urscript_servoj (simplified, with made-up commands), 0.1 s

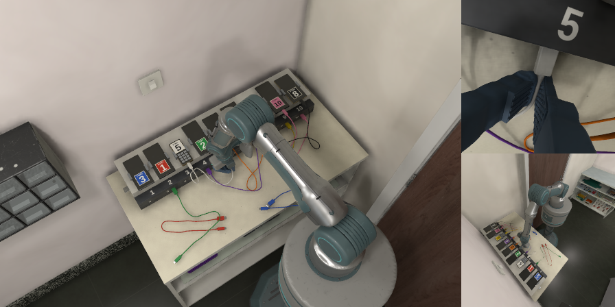R joints -8 65 96 -25 23 -148, 569 32 825, -1 -17 -99, -2 -99 17, 3. Torso joints 346. Base. Camera -120 429 2403, 42 -24 -88, -55 -84 -3
servoj([-0.1354, 1.1265, 1.6757, -0.4379, 0.4054, -2.5788])
rq_move(245)
set_torso([0.346])
set_base([0.000, 0.000, 0.0000])

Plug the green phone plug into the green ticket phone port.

servoj([-0.1314, 1.1408, 1.6246, -0.4097, 0.4268, -2.6160])
rq_move(255)
